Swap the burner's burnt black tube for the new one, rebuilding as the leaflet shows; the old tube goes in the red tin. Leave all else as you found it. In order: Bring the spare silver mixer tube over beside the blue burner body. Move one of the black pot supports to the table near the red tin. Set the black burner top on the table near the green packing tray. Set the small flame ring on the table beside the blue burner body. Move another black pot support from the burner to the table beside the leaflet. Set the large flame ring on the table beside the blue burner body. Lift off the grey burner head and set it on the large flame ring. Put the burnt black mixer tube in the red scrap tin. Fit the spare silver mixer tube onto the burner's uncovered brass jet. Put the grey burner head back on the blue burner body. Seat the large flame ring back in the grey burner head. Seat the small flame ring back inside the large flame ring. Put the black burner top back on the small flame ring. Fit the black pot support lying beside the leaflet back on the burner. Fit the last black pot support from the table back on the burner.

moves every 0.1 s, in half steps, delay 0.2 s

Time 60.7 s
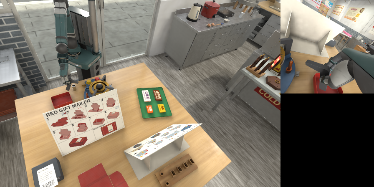C549 R402714441520596482495483402006t515535624i523556626m506557625e376626555

R421516466498486533500
R421516466498486533500
R423518466498484533500
R423520466498484533500
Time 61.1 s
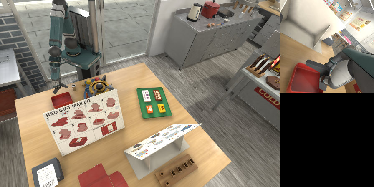C549 R385718434497598481510482402006t515535624i523556626m506557625e376627548

R425522465500484532500
R425528467502484532500
R423532468502484532500
R425536467502484532500
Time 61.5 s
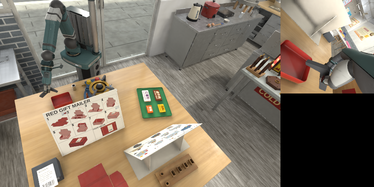C549 R368722426476595479526486405006t515535624i523556626m506557625e374629538

R430540471502484530500
R438542474502486528500
R460538485502490518500
R483534494501496508500
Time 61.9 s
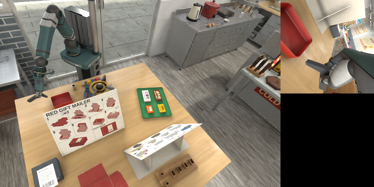C549 R352730418457587477540495408006t515535624i523556626m506557625e370633527

R494528499
R498526500
R498514502
R500504502
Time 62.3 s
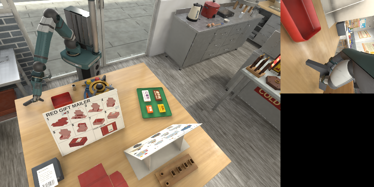C549 R346738416451584476544500410006t515535624i523556626m506557625e368637521

hold
hold
R500500500t502513496i499493498m500494498
Rt501500500i500500501m500499500
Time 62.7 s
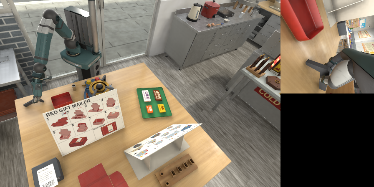C549 R346740416451584476544500410006t515535624i523556626m506557625e368637520

Rt500498500i500502500m500502500
Rt500496499i500504499m500504499
Rt500490500i500512500m500511500
Rt500486500i500515499m500514500
Rt500491500i500511499m500510500
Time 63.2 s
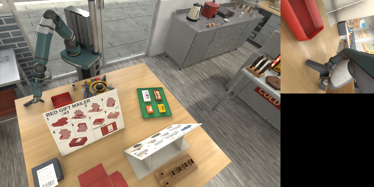C549 R346740416451584476544500410011t515532624i523558626m506559625e368637520

Rt500497500i500505499
Ri500501500m500501500
hold
hold
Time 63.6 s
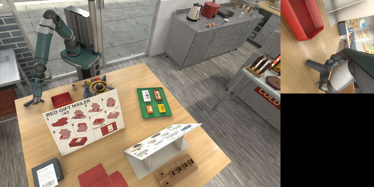C549 R346740416451584476544500410035t515522624i523572625m506571625e368637520

hold
R511480507500498500500
R524458511500496500500
R526448515500496500500
R524450513500496500500
R528456511502496498500
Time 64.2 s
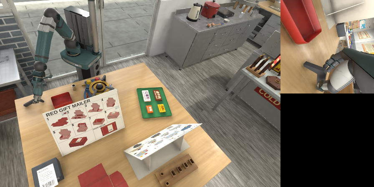C549 R349736417451584475545500411035t515522624i523572625m506571625e369635523

R537464509501498494500t500493500i500507500m500507500
R558472515503498490500t500486500i500514500m500514500
R581476522504498485500m500513500
R592478524504498483500
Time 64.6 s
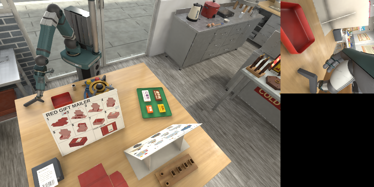C549 R355726420453585474548499412037t515521624i523573625m506573625e371632531

R596480526506496483500
R596480526506496485500
R598480526506496483500
R600480525508496483500
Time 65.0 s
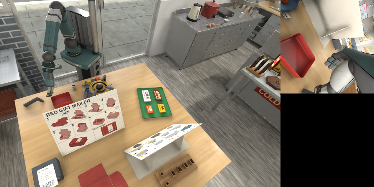C549 R374721425464590476549496413062t515509624i523585625m506585625e375629538

R600480525508496485500
R600480525508496485500
R600480525508496485500
R600480525508496487500
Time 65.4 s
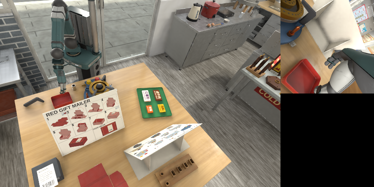C549 R395717431475595480551495414062t515508624i523585625m506585625e378628543

R600480525510496487500
R600480525510496487500
R600482525510496487500
R600484527511496489500
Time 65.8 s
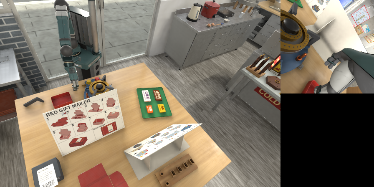C549 R416713437485598485553496415062t515508624i523585625m506585625e380628544

R602486527511498489500
R602492527511498489500
R598496526511498491500
R582500524509500491500
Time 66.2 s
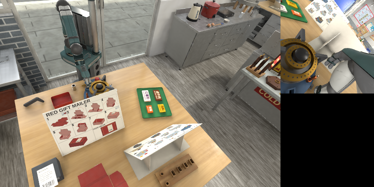C549 R437709442494600493555498416062t515508624i523585625m506585625e384629543

R561500518507500493500
R534500510
R515500504
hold
